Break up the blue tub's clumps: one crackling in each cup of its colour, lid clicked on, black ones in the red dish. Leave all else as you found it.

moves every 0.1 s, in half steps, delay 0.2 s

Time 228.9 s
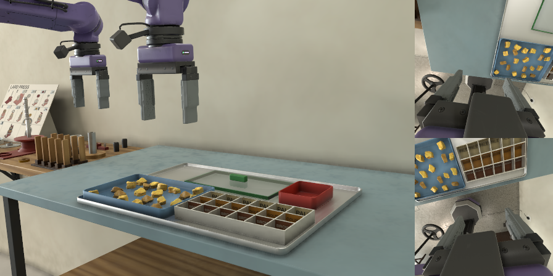C510 R485525444500600500578500438094e407447421 L425527533500600500578500438094e349465498

hold
B502500505
B507500518
L499500502 B514500536
R499500508 B520501552
L496504509 B524501563
B527502568
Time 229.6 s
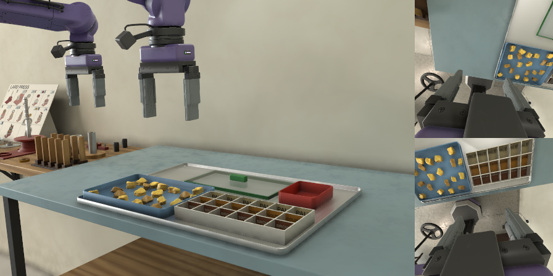C510 R484525461500600501584500445094e409447431 L417526544500600500584500445094e344465503

R497500501 B527502568
R498500499 B524501562
B519501550
B514501536
R502498494 B508500518
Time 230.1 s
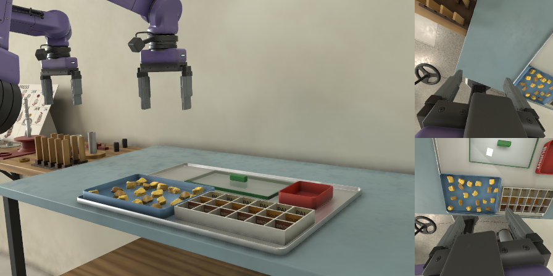C510 R476525505500600500594500466094e410447457 L391527570500600500594500466094e330465512

L504498495
R503498493
hold
hold
R499500502
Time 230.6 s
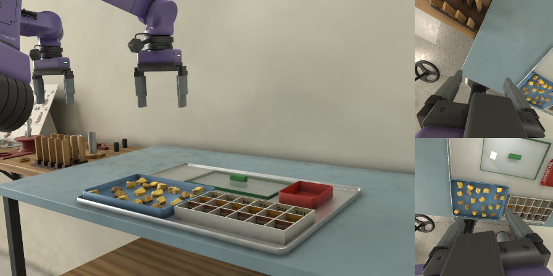C510 R474525509500600500595500469094e410447461 L388526572500600500595500469094e328465513

hold
hold
hold
hold
hold
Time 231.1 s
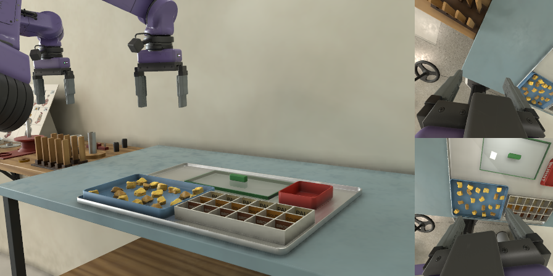C510 R474525509500600500595500469094e410447461 L388527572500600500595500469094e328465513

R514522497500504500487
R531548493500510500474
R550578487500516500500
R561598485500520500487
R566610485500522500500
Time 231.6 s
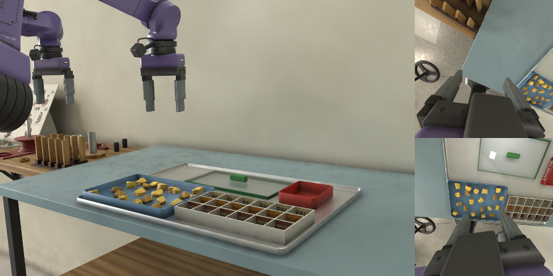C510 R478531509500600500594500465068e413448463 L388527572500600500595500469094e328465513

R566616485500522500486e566540551
R561620485501524498500e565548553
R553620486501524498497e561552552
R539608489501520498500
R524586494501514498500
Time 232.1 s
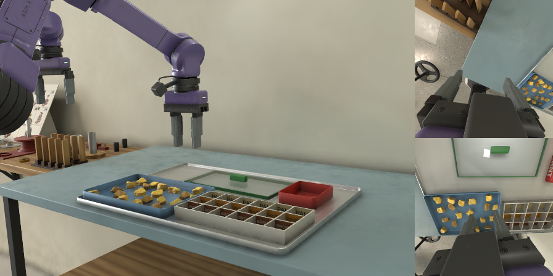C510 R491554506499600500587501451038e427456473 L388527572500600500595500469094e328465513

R510554497501508498500
R503526499
hold
hold
hold
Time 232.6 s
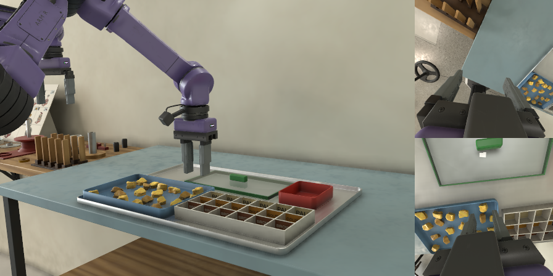C510 R494566505500600500584500445038e432461477 L388527572500600500595500469094e328465513

R500528500
R499552502
R499568502
R499564502500500500497
R500546500
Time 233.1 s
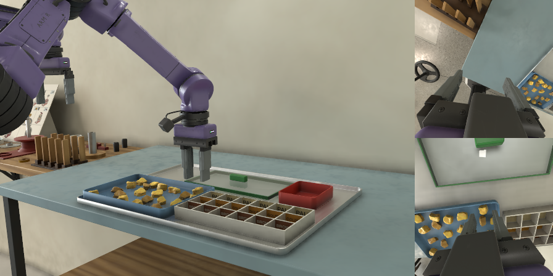C510 R494572505500600500584500445038e434463479 L388527572500600500595500469094e328465513

R499530497500502500497
hold
R498506499500500500497
hold
R500500500500500500497
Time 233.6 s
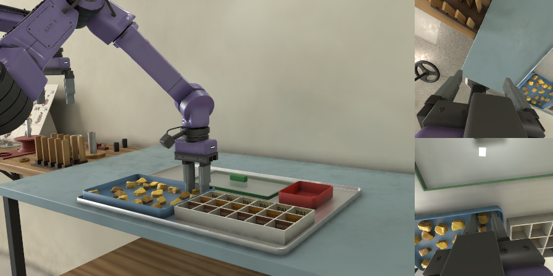C510 R493578505500600500583500444029e437466480 L388527572500600500595500469094e328465513

hold
R500500500500500500497
hold
R500500500500500500497
hold
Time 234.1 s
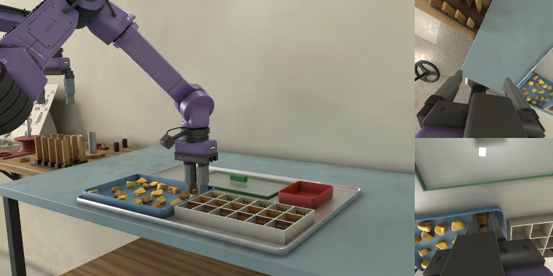C510 R494578505500600500583500445023e437466480 L388527572500600500595500469094e328465513

R500494500
R500472500500500500497
R501448492e477474487
R503436458
R508440419500502500500
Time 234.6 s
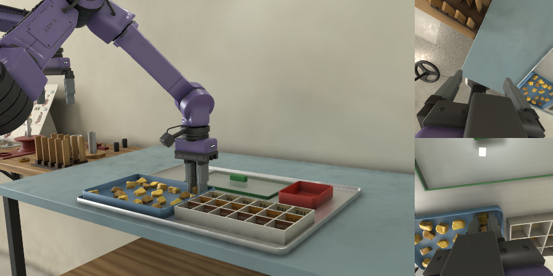C510 R494575505500600500583500445020e436465479 L388527572500600500595500469094e328465513

R512462385500504500500
R515484368500506500500
R512506380500506500500
R510520403e523488473
R504520439
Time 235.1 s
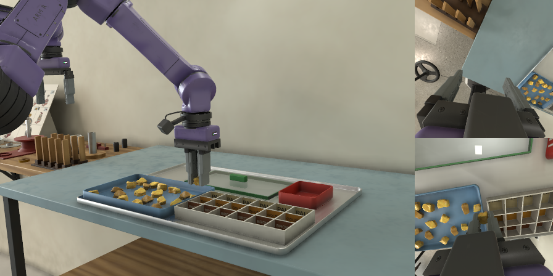C510 R496568484500600500582500442020e436456470 L388527572500600500595500469094e328465513

R503512469498502499500
hold
R501500498
hold
hold
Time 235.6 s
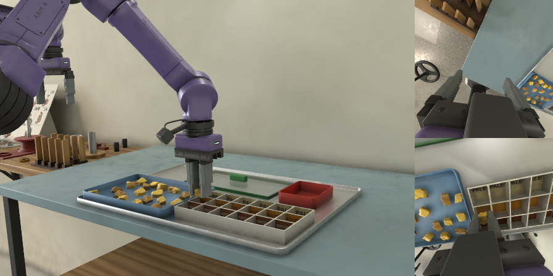C510 R496570477500600500581500441020e438456468 L388527572500600500595500469094e328465513

R500508500
R500514500500500500508
hold
R497504501
R484480509
R462460520500498500500
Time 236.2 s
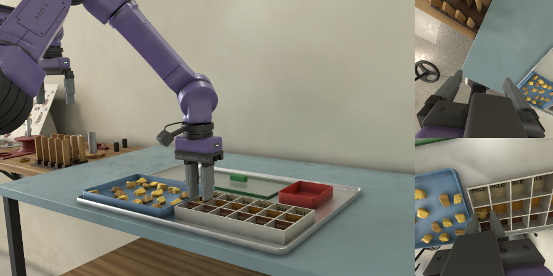C510 R496572477500600500581500441028e439456469 L388527572500600500595500469094e328465513

R429456535
R400468549500496500500
R379484558500496500500e399484501
R375494561499494502500e400490504
R385498554e415494497
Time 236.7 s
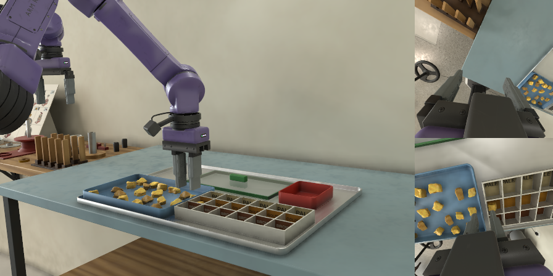C510 R485566483501600500582499442028e425452468 L388527572500600500595500469094e328465513

R403500546e443490487
R435500529e470490484
R466500517
hold
hold
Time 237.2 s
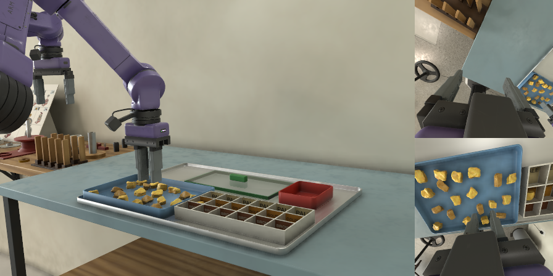C510 R466565492500600499583499444028e413451467 L388527572500600500595500469094e328465513

hold
hold
R499528497500498500503
R499554497
R499570497
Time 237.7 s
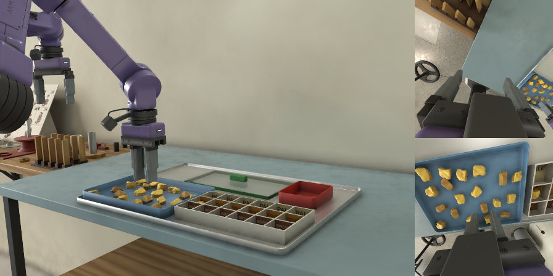C510 R465566493500600500583500444031e413450467 L388527572500600500595500469094e328465513

R501566498500500500497
R500548500
R500528500
R500512500
hold
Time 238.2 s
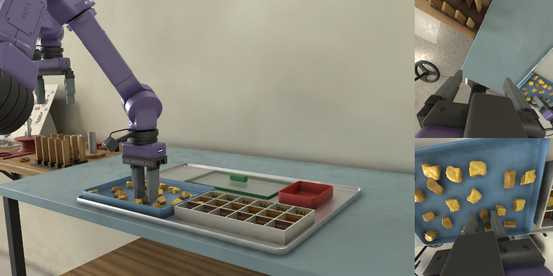C510 R465578493500600499583500445031e421454472 L388527572500600500595500469094e328465513

hold
R500500500500500500497
hold
R500500500500500500497
hold
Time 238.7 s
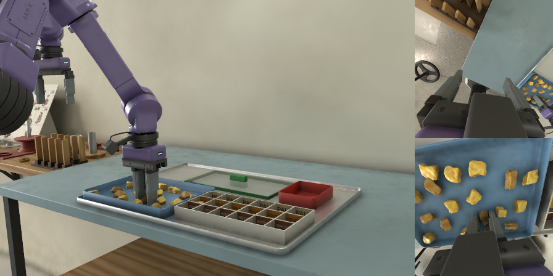C510 R465578493500600500583500445025e421455472 L388527572500600500595500469094e328465513

R500500500500500500497
hold
R500500500500500500497
hold
R500500500500500500497
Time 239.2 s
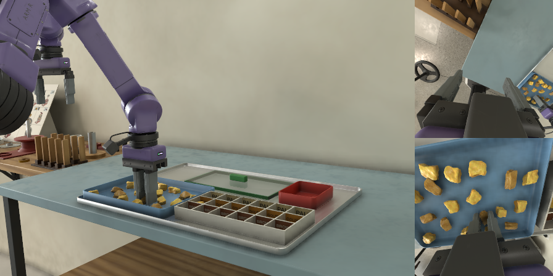C510 R465579493500600500583500445017e421455472 L388527572500600500595500469094e328465513

hold
R500494500
R500472500
R507448498
R540438492e487482478
R577442485502502501500e517490483
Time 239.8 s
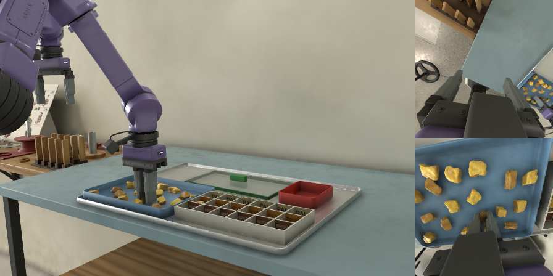C510 R465576493500600500583500445016e419453471 L388527572500600500595500469094e328465513

R610462481500504500500e553504495
R631482478500504500500e578514502
R638496476500506500500e591524508
R636504476
R618514479499504497500
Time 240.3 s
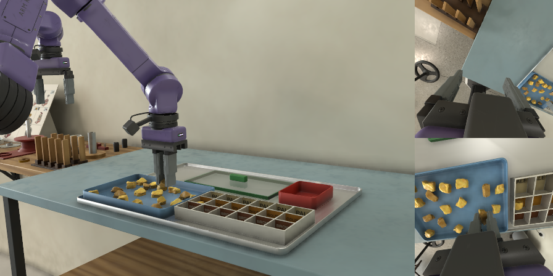C510 R482568490499600500582501443016e429453469 L388527572500600500595500469094e328465513

R595520483499504497500
R560520489
R532512495
hold
hold
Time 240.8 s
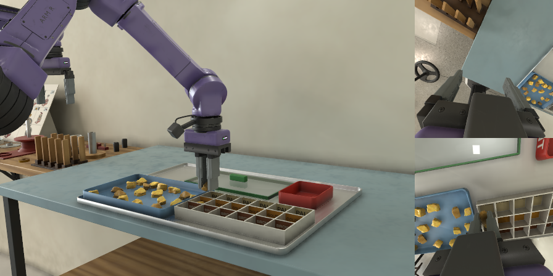C510 R502570486499600500581500441016e442459470 L388527572500600500595500469094e328465513

hold
hold
R500506500
R500512500500500500508
R498512499
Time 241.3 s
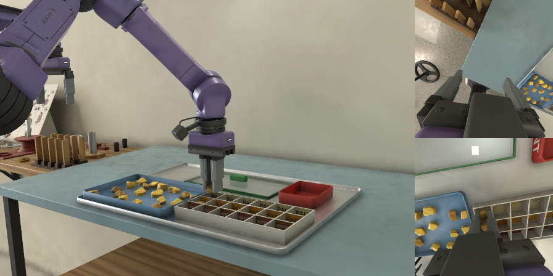C510 R503571486500600500581500441016e443459470 L388527572500600500595500469094e328465513

hold
hold
R497496501
R484478509500496500500
R465458519500494500500
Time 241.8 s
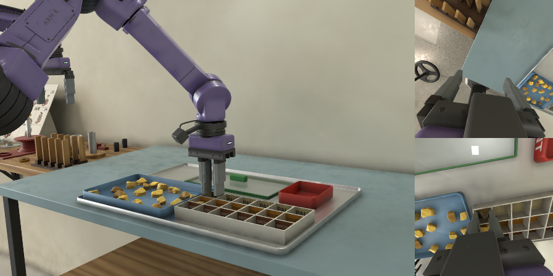C510 R503572486500600500581500441024e444460470 L388527572500600500595500469094e328465513

R436456531500490500500
R415466542500488500505
R402484548500486500500e425480505
R397494550500484500506e424486507
R396498552500484500500e426490508
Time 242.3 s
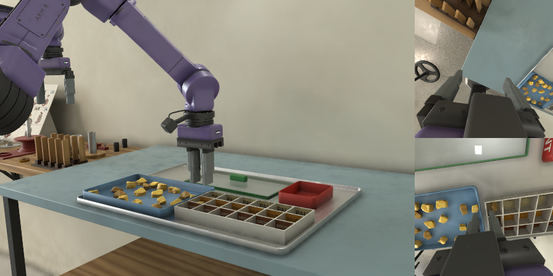C510 R495566490500600500583500445025e435456470 L388527572500600500595500469094e328465513

R394500551499484502503e429492505
R394500551501484503500e430494503
R394500551501486503500e444492495
R402500548500488500500e455490489
R412500543500490500500e472488485
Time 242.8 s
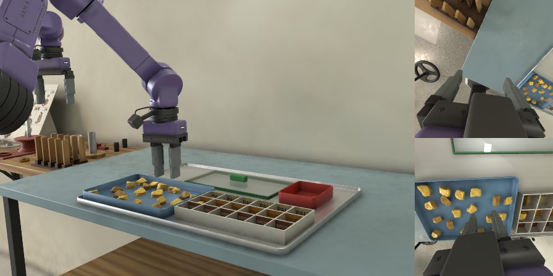C510 R472566502500600500589500455034e418453471 L388527572500600500595500469094e328465513

R442500529
R468500516
hold
hold
hold
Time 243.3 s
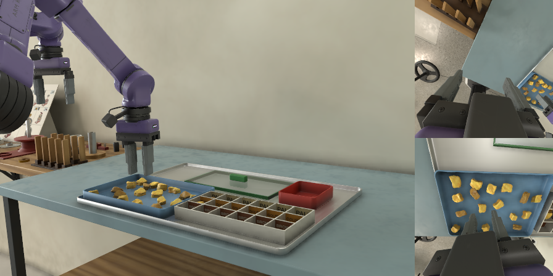C510 R459566509501600500592499460034e413452469 L388527572500600500595500469094e328465513

R497508501502510501500
R497516501500522500500e510506506
R497524501500528500500e518506509
R500528500500528500500
R500532500500520500500
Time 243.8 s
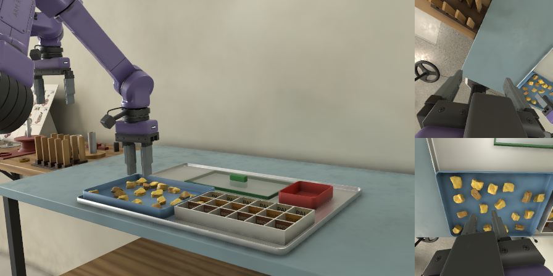C510 R458567509500600500589500454034e415452470 L388527572500600500595500469094e328465513

R500536500
R498540499
R500544500500502500497
R500536500500500500496
R500526500500500500497
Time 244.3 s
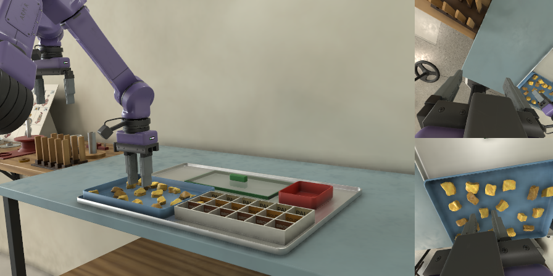C510 R458573509500600500583500445034e417454473 L388527572500600500595500469094e328465513

hold
R498504499502500501497
hold
R500500500500500500497
hold
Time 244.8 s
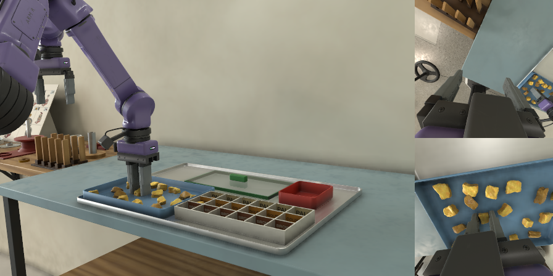C510 R458578509500600500583500445025e420457475 L388527572500600500595500469094e328465513

R500500500500500500497
R500500500
R500496500
R501474498500500500497
R505448493
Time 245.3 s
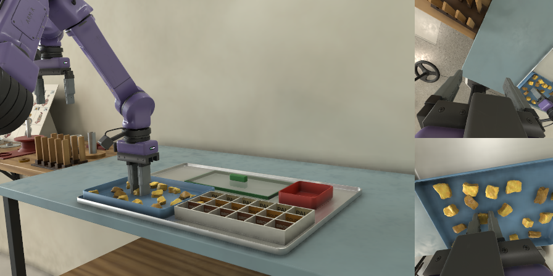C510 R458578509500600500583500445020e420457475 L388527572500600500595500469094e328465513

R526438467
R551442436
R574462409500502500500e531472454
R587480397
R591494392500504500500
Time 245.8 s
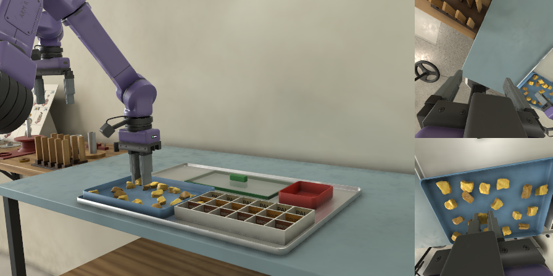C510 R463569503500600501583500445020e420451467 L387527572500600500595500469094e328465513

R592500390498504499500
R591502387498504499500
R590506389498504499500
R579514402
R563522421498502499500
